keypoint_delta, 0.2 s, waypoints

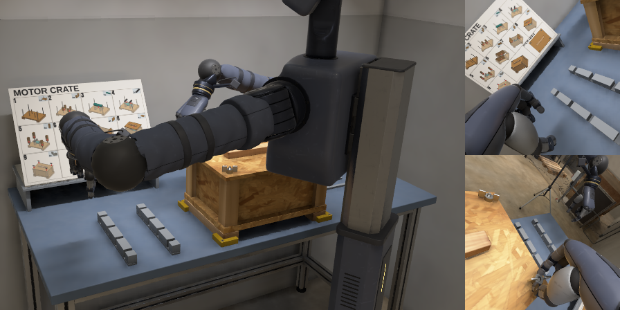R -89 515 1489, 3 100 -1, -51 1 -86, 6, tips 15 31 124, 16 58 126, 6 45 63, -10 42 56, -22 42 51. L -331 555 1212, 0 100 0, 15 0 -99, 26, tips 15 -18 124, 15 -75 125, 6 -43 74, -10 -40 66, -21 -39 60. Base. Camera 737, 2 35 94, 100 -4 0

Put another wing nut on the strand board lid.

R500503500497501496502501505t501513496i502489496m500499500r500500500l500500500 L500500500500500495499500504i500500500m500500500r500500499l500500500 B500500500
